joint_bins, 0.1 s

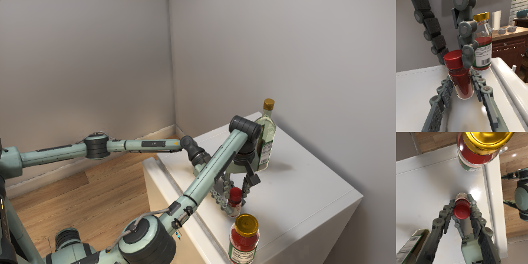R joints 115 21 -111 48 -65 97 141, 697 -202 117, 0 1 -100, -89 45 0, 37. L joints 71 7 -60 57 -64 51 -59, 696 -200 53, 9 -95 -30, -100 -9 0, 41. Torso joints 269. Camera 317 -608 832, 39 64 -66, 85 -52 0

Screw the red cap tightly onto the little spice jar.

128 128 128 127 128 128 128 124 128 128 128 128 128 128 128 64 128
